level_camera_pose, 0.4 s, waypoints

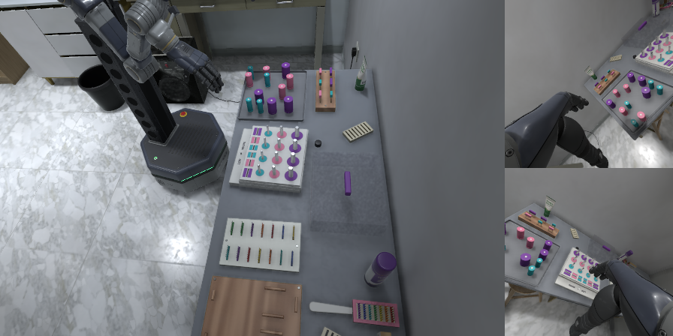R -229 611 753, 0 100 0, 94 0 -34, 96, tips 15 -12 123, 21 106 124, 4 106 125, -13 107 122, -28 104 102. L -121 562 1143, 0 100 0, -94 0 34, 96, tips 15 12 123, 21 -106 124, 4 -106 125, -13 -107 122, -28 -104 102. Base. Camera 881, -10 82 56, 99 12 0
R443653438500600500594500466096t500500500i500500500m500500500r500500500l500500500 L470641536500600500406500534096t500500500i500500500m500500500r500500500l500500500 B500500500

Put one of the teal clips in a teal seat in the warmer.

L470641535500600500406500534096 B536450520
